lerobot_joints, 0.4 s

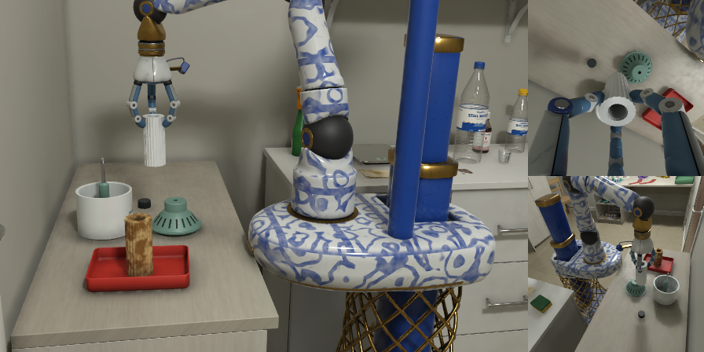R joints 72 14 55 100 -13 72 -107, 425 -182 1027, 0 -1 -100, -5 100 -1, 42, tips 0 -27 146, 26 15 146, -26 15 146. Torso joints 465. Camera 434 1185 1310, -19 -94 -29, -98 19 3
{"j1.pos": 72.4, "j2.pos": 14.5, "j3.pos": 54.6, "j4.pos": 100.1, "j5.pos": -13.1, "j6.pos": 71.7, "j7.pos": -107.3, "grip.pos": 30, "thumb_x.pos": 0.0, "thumb_y.pos": -27.2, "thumb_z.pos": 146.3, "index_x.pos": 26.1, "index_y.pos": 15.3, "index_z.pos": 146.4, "middle_x.pos": -26.1, "middle_y.pos": 15.1, "middle_z.pos": 146.2, "t1.pos": 464.9}

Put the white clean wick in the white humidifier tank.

{"j1.pos": 56.3, "j2.pos": 24.7, "j3.pos": 55.0, "j4.pos": 80.3, "j5.pos": -20.5, "j6.pos": 85.1, "j7.pos": -104.5, "grip.pos": 19, "thumb_x.pos": 0.0, "thumb_y.pos": -11.0, "thumb_z.pos": 140.1, "index_x.pos": 5.6, "index_y.pos": 3.0, "index_z.pos": 137.0, "middle_x.pos": -6.6, "middle_y.pos": 3.4, "middle_z.pos": 137.5, "t1.pos": 464.9}
